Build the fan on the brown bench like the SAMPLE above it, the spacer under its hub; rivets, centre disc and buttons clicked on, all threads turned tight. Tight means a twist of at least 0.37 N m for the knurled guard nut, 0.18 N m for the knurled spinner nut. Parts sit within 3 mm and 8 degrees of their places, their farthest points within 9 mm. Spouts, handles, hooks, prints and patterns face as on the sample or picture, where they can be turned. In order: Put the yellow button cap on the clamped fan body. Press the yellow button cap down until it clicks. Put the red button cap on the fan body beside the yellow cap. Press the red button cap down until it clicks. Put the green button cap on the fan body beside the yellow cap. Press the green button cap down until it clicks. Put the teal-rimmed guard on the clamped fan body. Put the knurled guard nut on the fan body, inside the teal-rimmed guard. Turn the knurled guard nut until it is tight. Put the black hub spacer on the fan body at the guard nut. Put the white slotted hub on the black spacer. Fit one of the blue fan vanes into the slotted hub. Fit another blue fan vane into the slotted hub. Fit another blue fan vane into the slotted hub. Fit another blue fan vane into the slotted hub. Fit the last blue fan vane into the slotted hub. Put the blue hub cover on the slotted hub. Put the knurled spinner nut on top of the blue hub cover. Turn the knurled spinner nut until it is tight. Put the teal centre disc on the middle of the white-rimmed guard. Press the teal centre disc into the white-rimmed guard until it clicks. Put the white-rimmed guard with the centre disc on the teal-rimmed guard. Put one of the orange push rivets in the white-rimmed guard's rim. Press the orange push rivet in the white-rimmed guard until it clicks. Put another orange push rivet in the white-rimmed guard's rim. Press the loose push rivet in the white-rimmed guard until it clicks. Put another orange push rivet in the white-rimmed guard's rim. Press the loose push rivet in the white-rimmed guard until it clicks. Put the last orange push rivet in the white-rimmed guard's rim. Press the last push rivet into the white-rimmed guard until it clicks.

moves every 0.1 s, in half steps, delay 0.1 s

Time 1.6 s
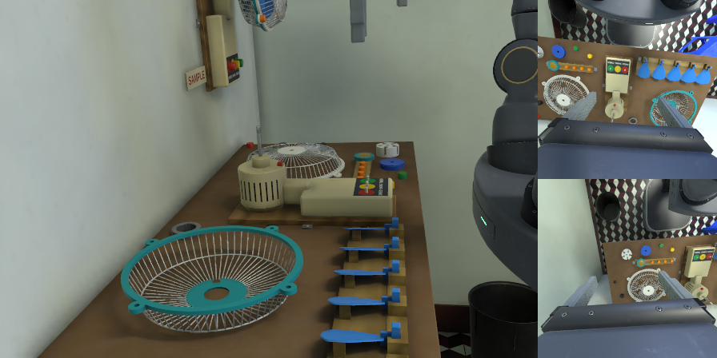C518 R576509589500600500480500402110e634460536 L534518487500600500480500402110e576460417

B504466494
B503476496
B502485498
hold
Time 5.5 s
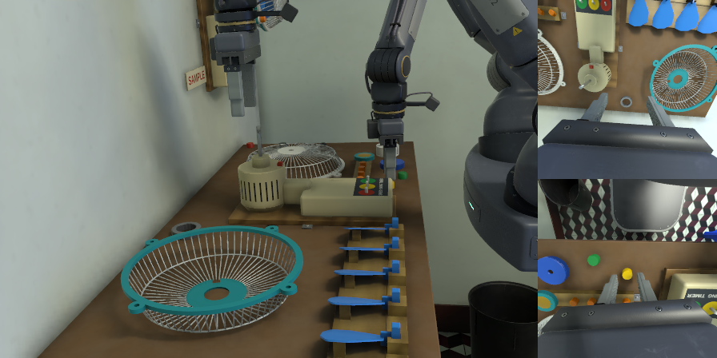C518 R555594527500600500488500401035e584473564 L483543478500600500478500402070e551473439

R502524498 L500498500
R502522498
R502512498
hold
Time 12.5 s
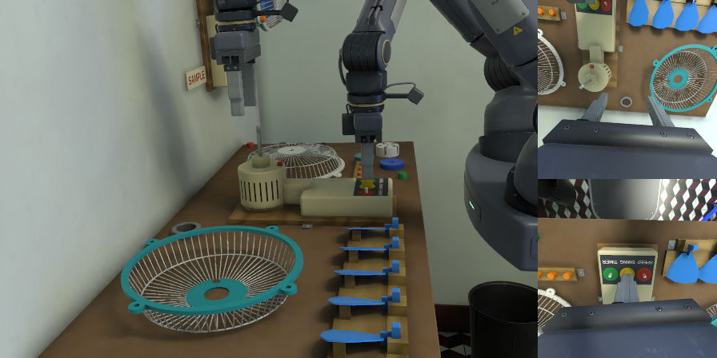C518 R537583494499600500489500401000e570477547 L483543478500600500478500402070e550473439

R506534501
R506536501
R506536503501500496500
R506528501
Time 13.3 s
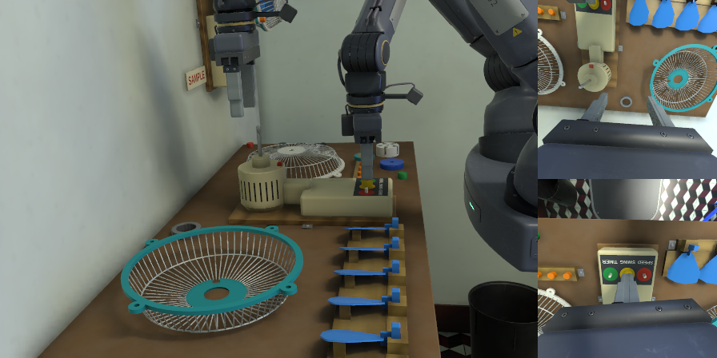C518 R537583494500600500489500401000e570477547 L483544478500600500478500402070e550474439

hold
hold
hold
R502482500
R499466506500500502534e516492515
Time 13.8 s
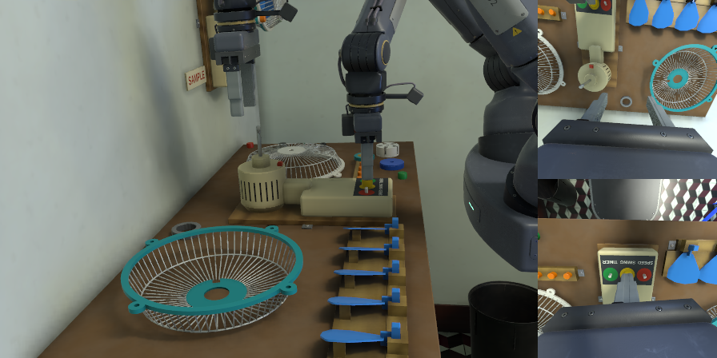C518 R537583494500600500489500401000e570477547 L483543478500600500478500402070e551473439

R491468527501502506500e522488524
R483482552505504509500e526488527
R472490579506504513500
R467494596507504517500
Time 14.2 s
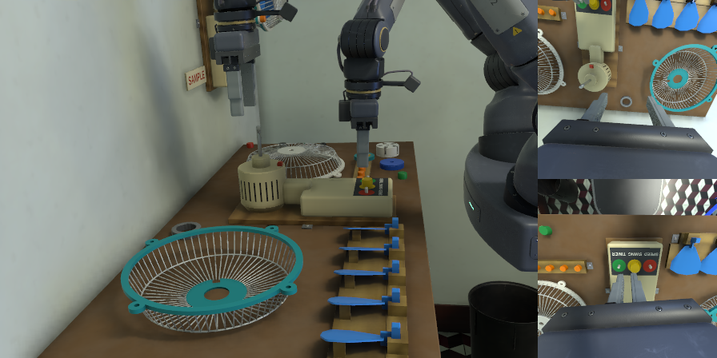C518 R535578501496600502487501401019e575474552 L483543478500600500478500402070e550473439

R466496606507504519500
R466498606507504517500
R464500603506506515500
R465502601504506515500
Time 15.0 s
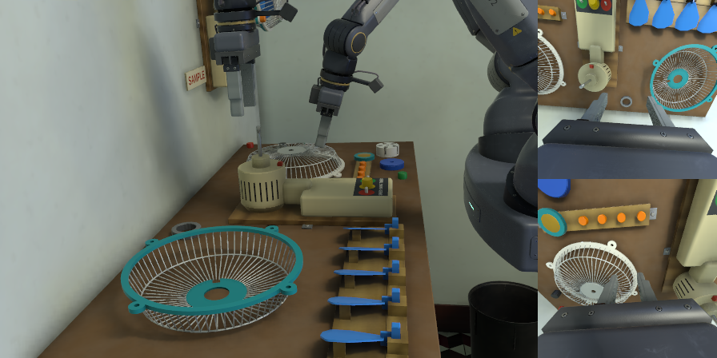C518 R519578546474596510479504402034e589472566 L483543478500600500478500402070e550473439

R464510603501506506500e497524540
R467510598501506506500e494526535
R467510600501506504500
R465510601501506504500
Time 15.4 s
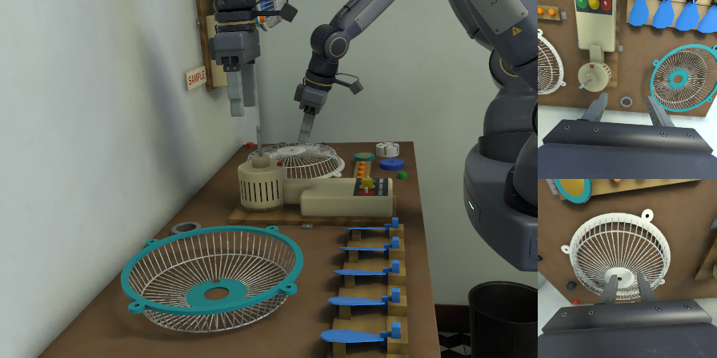C518 R511580568470595511475504403034e589476574 L483543478500600500478500402070e550473439

R461512599501504506500
R459512597501504506500
R457512598501506506500
R454514594501506506500
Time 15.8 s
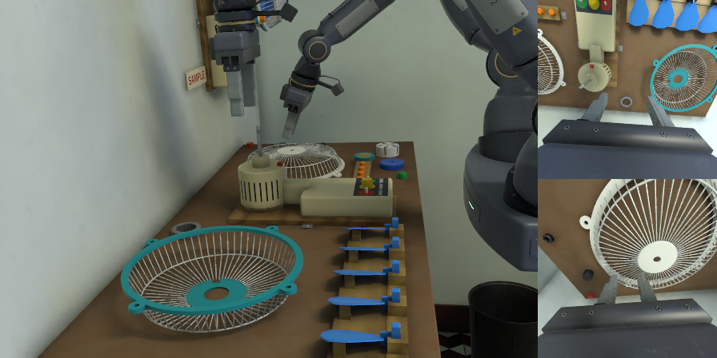C518 R501584594467594513471503404034e585487584 L483543478500600500478500402070e551473439

R450516591501506504500
R448516589499504504500
R444518588499504506500
R443518588501506506500
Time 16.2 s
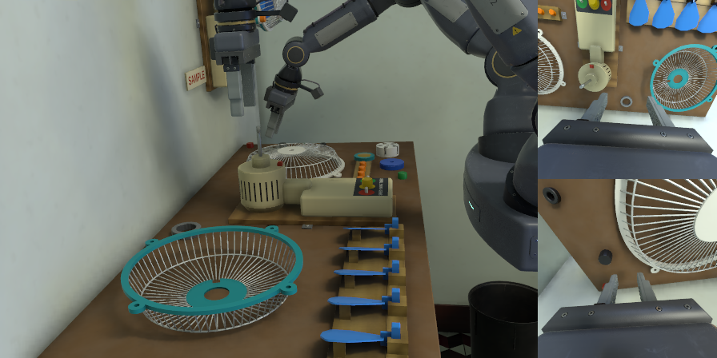C518 R491587612465593514468502405034e580497590 L483543478500600500478500402070e551473439

R442518579501506504500
R446518570501504504500
R456514553501504504500
R472506534
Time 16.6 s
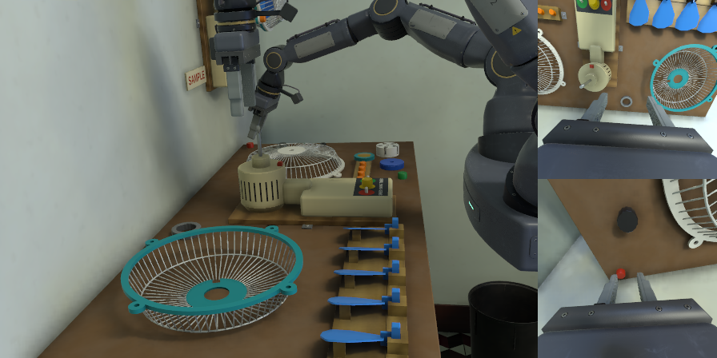C518 R478592630463592515464500407034e570517592 L483543478500600500478500402070e551473439

R485500516
hold
hold
hold
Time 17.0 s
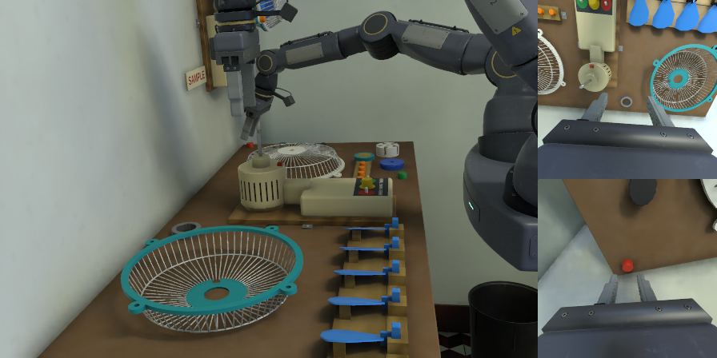C518 R474593635462591515463500407034e565525591 L483543478500600500478500402070e551473439

hold
hold
R503496496
hold
R503496496
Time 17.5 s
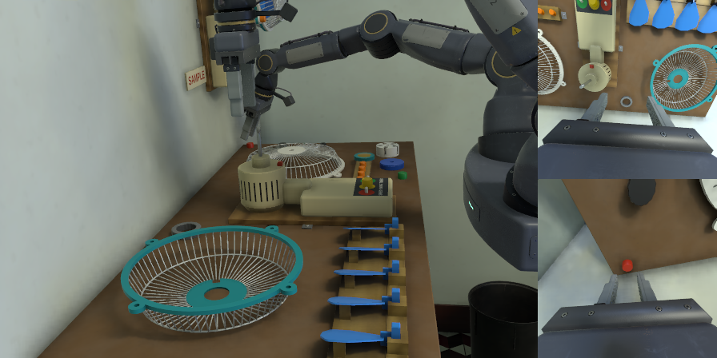C518 R474593635462591515463500407034e565524591 L483543478500600500478500402070e551473439

hold
hold
hold
R507508495
R509520493498500500500
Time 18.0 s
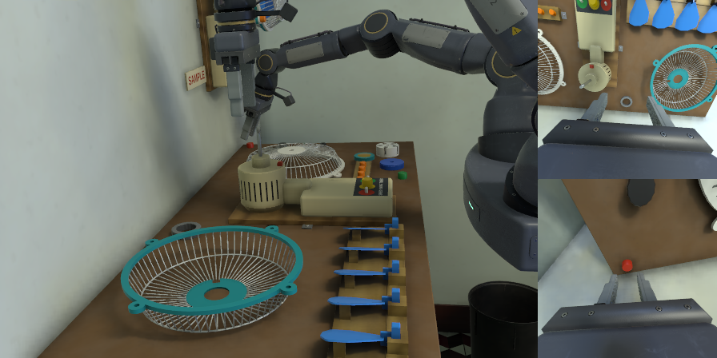C518 R474593635462591515463500407034e565524591 L483543478500600500478500402070e551473439

R507522495
R503520496
R503510496
hold
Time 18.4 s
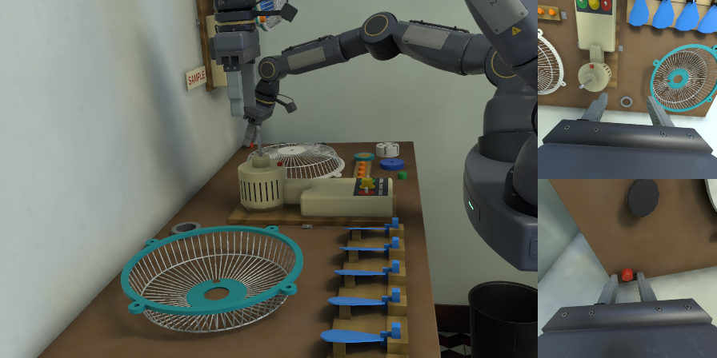C518 R475598634462592514463500407034e566526592 L483543478500600500478500402070e551473439

R500498498
hold
R501498496500500500480
hold
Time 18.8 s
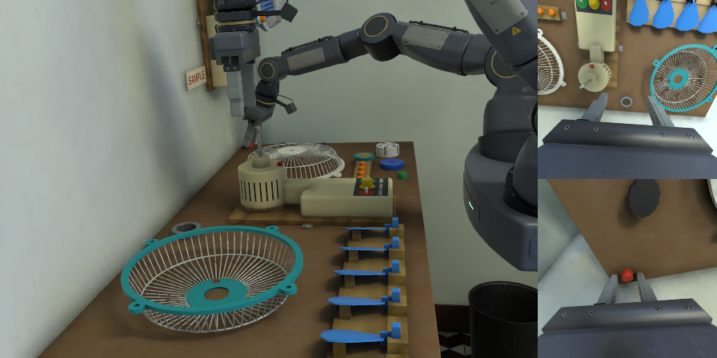C518 R475598634462592515463500407034e566526592 L483543478500600500478500402070e551473439

hold
hold
hold
hold
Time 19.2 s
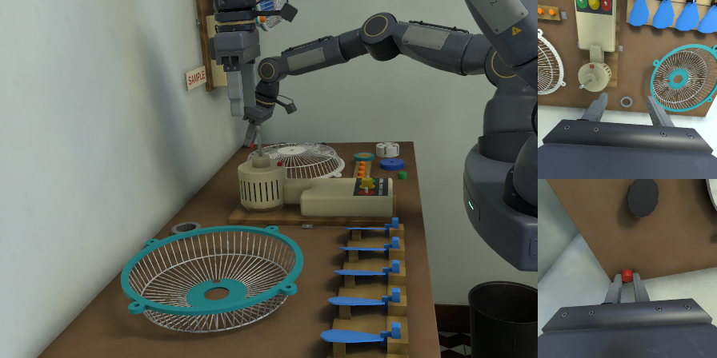C518 R475598634463592515463500407019e566526592 L483543478500600500478500402070e551473439

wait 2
R505480497
R507464493500502502500
R518460475500506502500e527452509
R533468451496510501500
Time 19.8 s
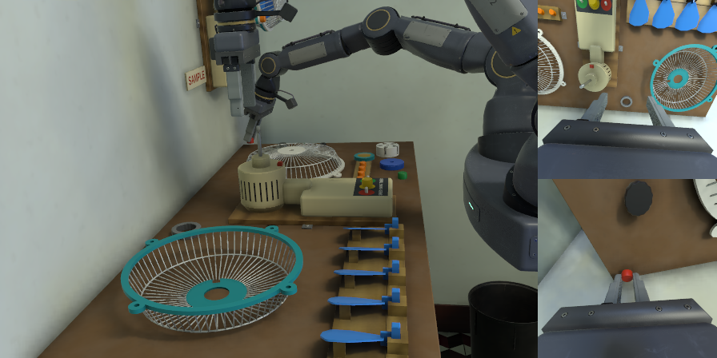C518 R476594633462591515462499408019e567522592 L483543478500600500478500402070e551473439

R546470431494514501500
R554470418493516503500
R560472411493518503500
R560476411492518501500
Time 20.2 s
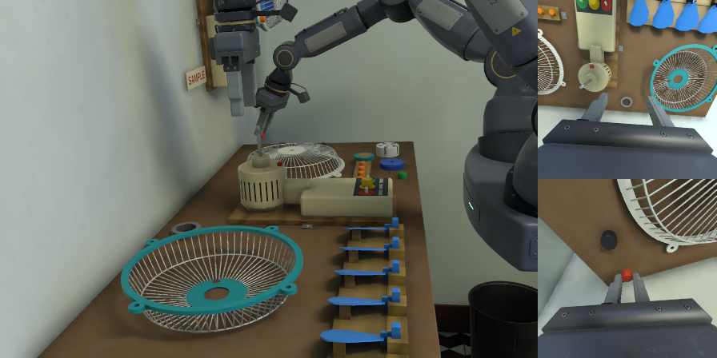C518 R486588618462591516452495413019e577504592 L483543478500600500478500402070e551473439

R556478410492518501500
R552478407494518499500
R548480407494518499500
R547482402494518499500
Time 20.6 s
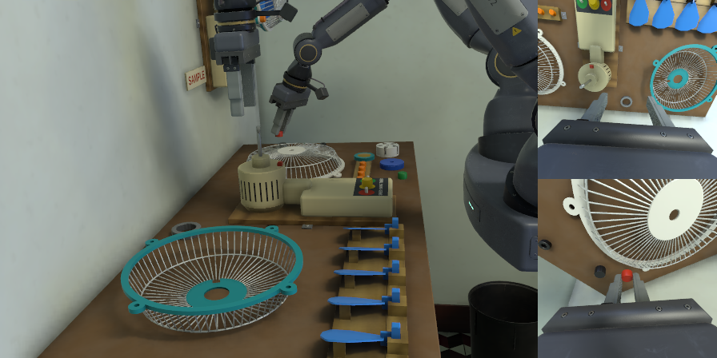C518 R498583598463592517440490421019e584487583 L483543478500600500478500402070e550473439

R543484404496518497500
R539486403496520497500e504464452
R537488399498520498500e500470453
R535490400499520496500e496476451
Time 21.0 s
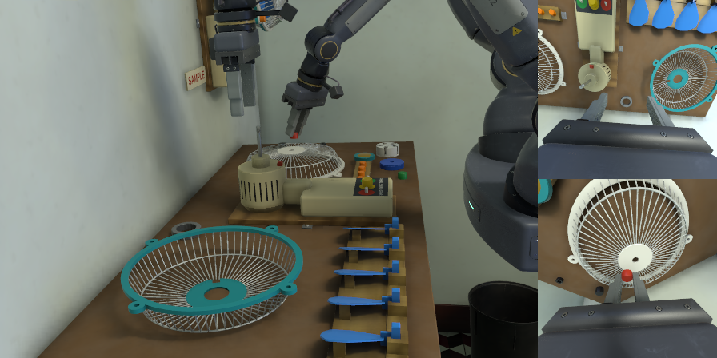C518 R507580577467592519429489431019e586476571 L483543478500600500478500402070e550473439

R531492402499520496500
R532492398498520498500
R531492400498520498500
R533492400500520498500
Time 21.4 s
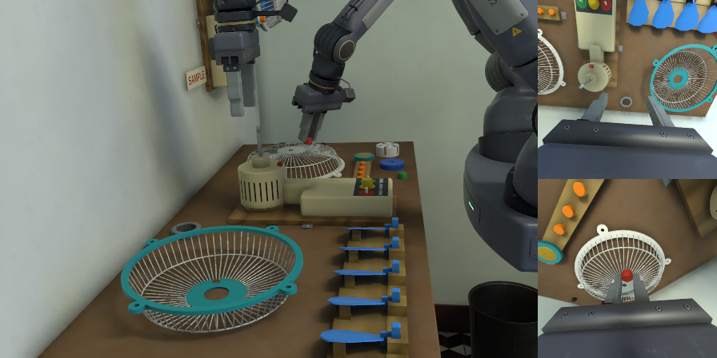C518 R514578555472593523419490442019e586471560 L483543478500600500478500402070e550474439

R533492402500520498500
R531492402500520498500
R531492400500520498500
R531492400500520498500e480502452
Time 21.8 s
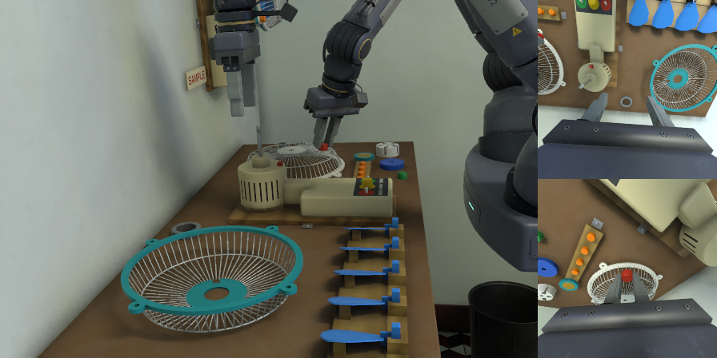C518 R521576533477593528411492455019e583468548 L483543478500600500478500402070e550474439

R534492398500520498500
R533492402500520498500
R533496400503520496500
R531500400505520497500
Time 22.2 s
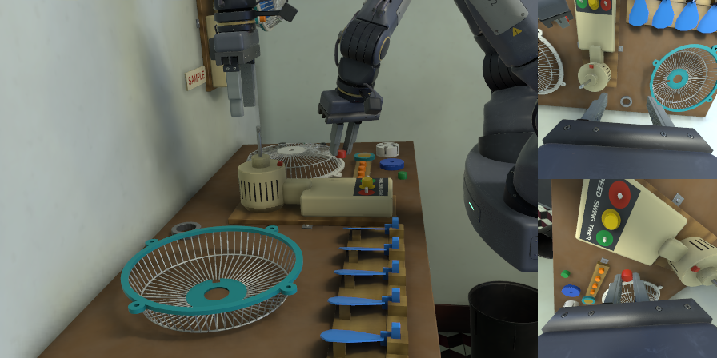C518 R529575508484593533404494471019e579469532 L483543478500600500478500402070e550474439

R530506408507520495500
R529508416507518495500
R523508435505514495500
R515506460503508496500
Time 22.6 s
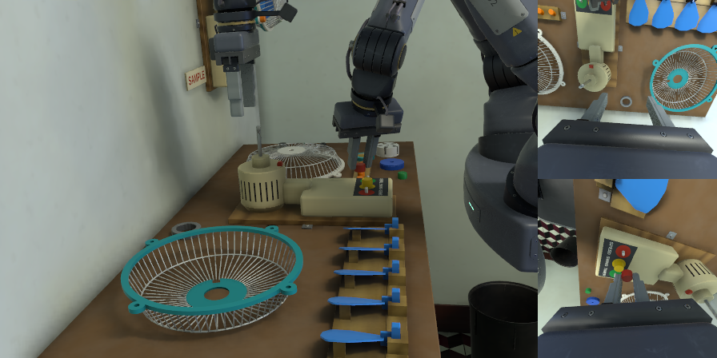C518 R534577490492592539401499484019e574473517 L483543478500600500478500402070e550474439

R507504481502504498500
hold
hold
hold
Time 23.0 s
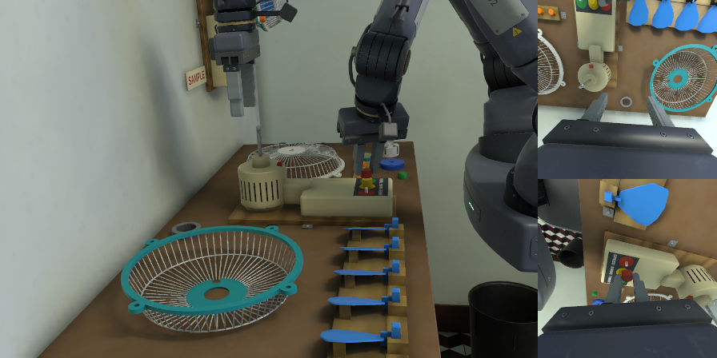C518 R535577487494591540401500486019e574475514 L483543478500600500478500402070e550474439

hold
hold
R501500504
hold
hold
